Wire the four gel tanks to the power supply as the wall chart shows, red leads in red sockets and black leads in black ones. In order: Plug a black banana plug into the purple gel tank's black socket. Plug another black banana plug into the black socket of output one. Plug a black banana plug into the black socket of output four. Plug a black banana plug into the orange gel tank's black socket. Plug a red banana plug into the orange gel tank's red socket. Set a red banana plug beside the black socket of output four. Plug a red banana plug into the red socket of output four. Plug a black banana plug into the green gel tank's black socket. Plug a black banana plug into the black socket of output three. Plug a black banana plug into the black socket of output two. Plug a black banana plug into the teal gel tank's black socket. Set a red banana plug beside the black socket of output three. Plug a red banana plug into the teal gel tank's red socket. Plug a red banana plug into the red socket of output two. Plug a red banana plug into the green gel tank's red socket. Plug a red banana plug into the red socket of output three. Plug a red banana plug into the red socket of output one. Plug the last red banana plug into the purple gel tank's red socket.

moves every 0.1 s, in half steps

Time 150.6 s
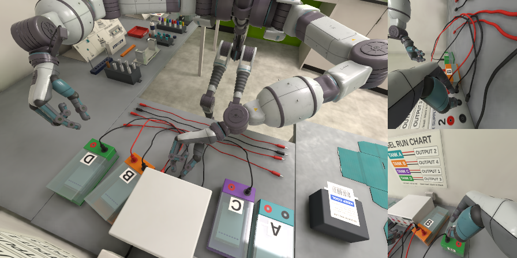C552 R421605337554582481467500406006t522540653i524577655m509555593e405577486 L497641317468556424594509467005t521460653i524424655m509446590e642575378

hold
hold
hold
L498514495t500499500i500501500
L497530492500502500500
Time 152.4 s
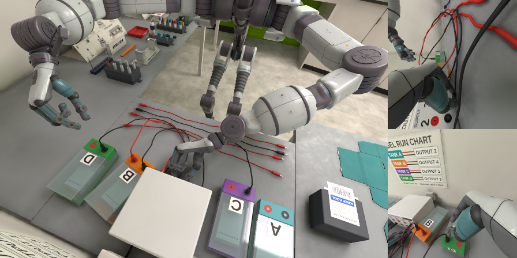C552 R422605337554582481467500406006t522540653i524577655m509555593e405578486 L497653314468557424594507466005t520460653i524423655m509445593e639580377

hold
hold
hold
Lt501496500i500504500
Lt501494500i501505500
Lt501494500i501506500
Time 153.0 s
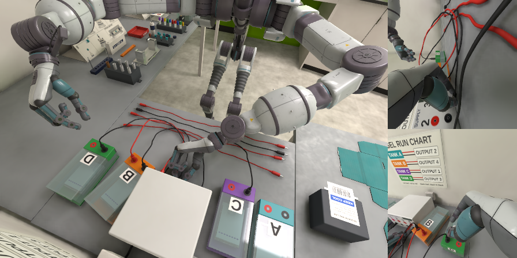C552 R422605337554582481467500406006t522540653i524577655m509555593e405578486 L497653314468557424594507466001t520458654i524426655m509445593e639580377

Lt501494500i501506500
Lt501495498i501505498
Lt502488496i502512496m500500497
Lt502482494i503518494m500501496
Lm500500496
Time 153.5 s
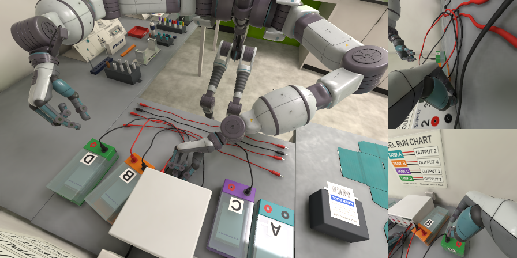C552 R422605337554582481467500406006t522540653i524577655m509555593e405578486 L497653314468557424594507466000t521455653i524428655m509446590e639580377

Lm500500496
L501502498t503483495m500500496
Lm500500496
hold
Lm500500496
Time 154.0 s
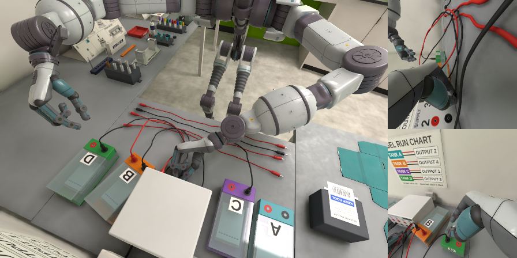C552 R422605337554582481467500406006t522540653i524577655m509555593e405578486 L497653314468557424594507466000t520454653i525429656m509445584e639580377

L502500501
L503494508m500500496
L507488514t503485496i502515495m500499497
L507482519t502490497i501511497
L504484515t502491497i501509497
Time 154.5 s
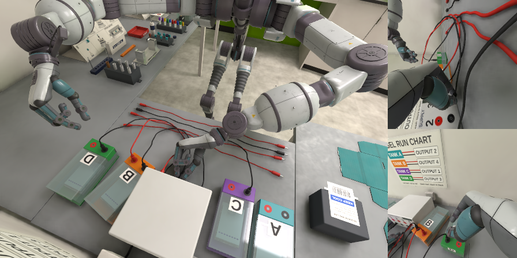C552 R422605337554582481467500406006t522540653i524577655m509555593e405578486 L499650317468557424594507466000t520455654i524429656m509445579e641578377

hold
hold
L501502498
hold
hold
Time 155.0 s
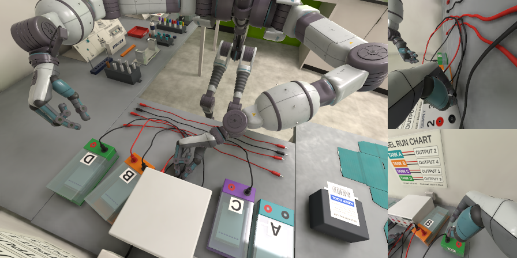C552 R422605337554582481467500406006t522540653i524577655m509555593e405578486 L499650318468557424594507466000t520455653i524429656m509445579e641577377

L499490502501500503500
L497482501502500505500
L499480502504500511500
L501480503505500513500
L504482502505498513500t502490497i501510497
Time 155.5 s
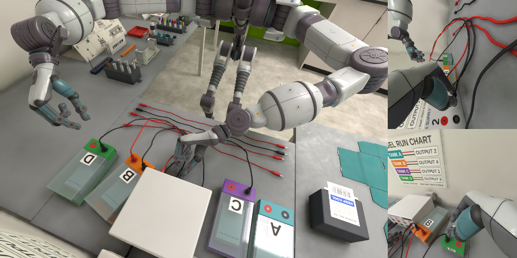C552 R422605337554582481467500406006t522540653i524577655m509555593e405578486 L498645318464557426593516466000t520455653i524429656m509445579e645580378

L503480503504498515500t502490498
L505482503504500515500
L508484502504500515500
L508484502504498515500i501509497
L508484502505498513500t502489497i502511497
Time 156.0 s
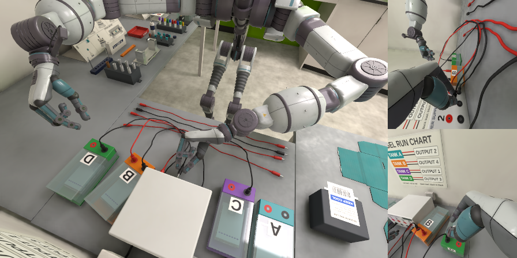C552 R422605337554582481467500406006t522540653i524577655m509555593e405578486 L500640319457555428590529469000t520455654i524429656m509445579e652591380

L505490498504500511500t502490497i501509497
L503498495502500510500
hold
Li502510497
hold
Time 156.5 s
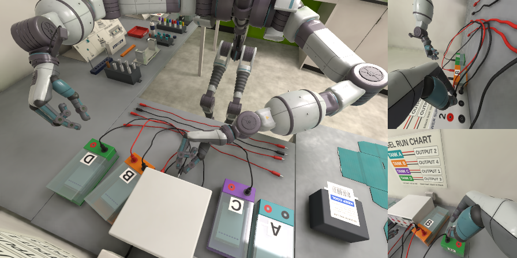C552 R422605337554582481467500406006t522540653i524577655m509555593e405578486 L501639318455554429589535470000t520455654i524429656m509445579e654597382

Lm500500501
L498502499
L495516497
L489530495500498500500
L485534489
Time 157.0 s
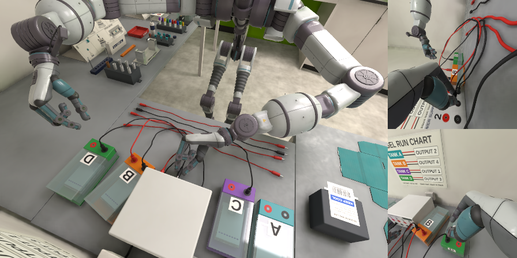C552 R422605337554582481467500406006t522540653i524577655m509555593e405578486 L499644318455554429589535470000t520455654i525429656m509445579e653600382

L484528486
L488516488
L494510493
L498504495
hold
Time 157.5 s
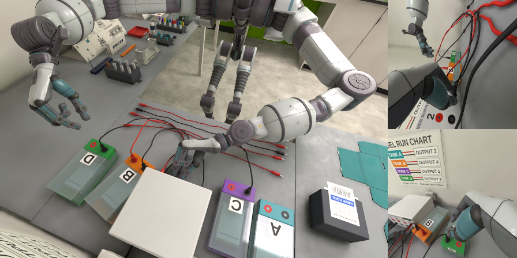C552 R422605337554582481467500406006t522540653i524577655m509555593e405578486 L497647315455554429589535470000t520455654i525429656m509445579e649604381

hold
hold
L499498497500496500500
L499498493500494500500
L496500494
L496502494
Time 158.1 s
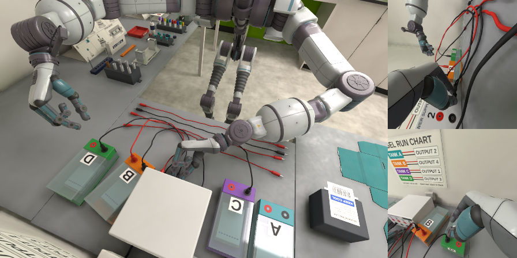C552 R422605337554582481467500406006t522540653i524577655m509555593e405578486 L496647314457554427590535473000t520455654i525429656m509445579e649605381

L498502495
L499500497
L499500497
L499500497
L499500497
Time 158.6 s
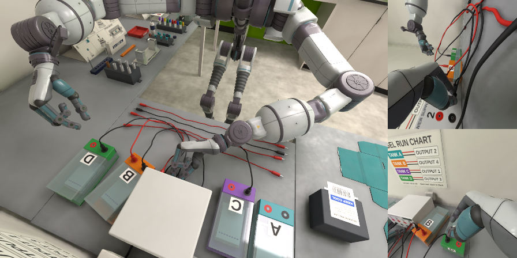C552 R422605337554582481467500406006t522540653i524577655m509555593e405578486 L496647313457554427590535473000t520455654i525429656m509445579e648605381

L500500496
hold
L499500497t503489497i501511497
Lt503487496i502512496m500500499
Lt503486496i502514496
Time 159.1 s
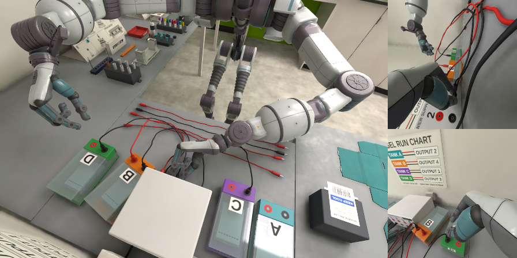C552 R422605337554582481467500406006t522540653i524577655m509555593e405578486 L496647313457554427590535473000t520455654i525429656m509444579e648605381

Lt503484495i502516495
L500500496t503482494i502517494
hold
L499502493
hold
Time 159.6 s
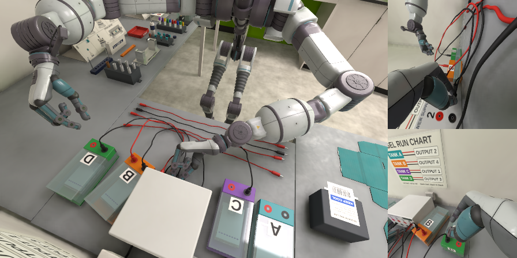C552 R422605337554582481467500406006t522540653i524577655m509555593e405578486 L496647312457554428590535472000t520455654i524429656m509445579e647604381

hold
hold
L499500493
L498500490
hold
L499502488
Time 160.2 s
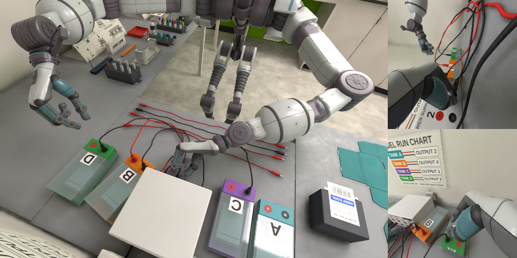C552 R422605337554582481467500406006t522540653i524577655m509555593e405578486 L496647312457554427590535473000t520454654i524429656m509445579e647604380

hold
hold
hold
hold
L499500493
hold
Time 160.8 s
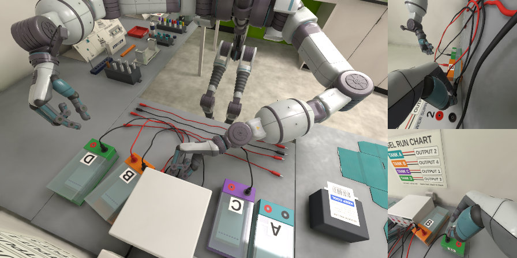C552 R422605337554582481467500406006t522540653i524577655m509555593e405578486 L495647311457554427590535472000t520455654i524429656m509445579e646604380

L500502491
L498502490
hold
hold
hold
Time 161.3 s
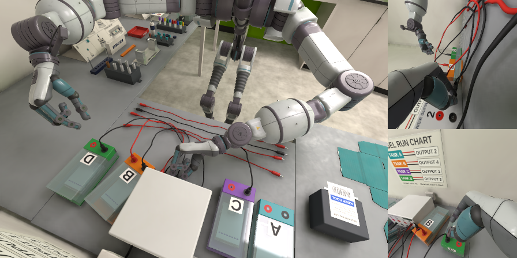C552 R422605337554582481467500406006t522540653i524577655m509555593e405578486 L495647311457554428590535472000t521455654i524430655m509445579e646604380

L502502496t501491497i502508497
L504502502t499500500i500501500
L503504503500502500500t500501500i499500500
L499506502500504500500i499500500
L499506502500504500500t501501500i500500499
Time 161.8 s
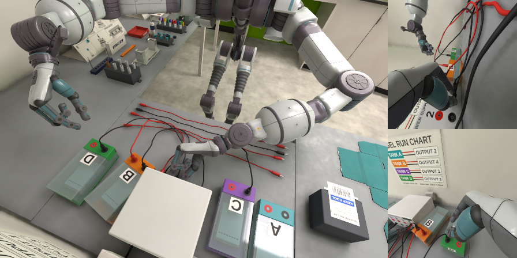C552 R422605337554582481467500406006t522540653i524577655m509555593e405578486 L495647311456554428589535471000t520457654i524427656m509445579e647604380

L499506502500504500500i500499500
L497506501t502504499i500496499m500500501
Lt502504499i500496499m500500502
L500500500i500497499m500501509
Lt501500500i500499500m500501506
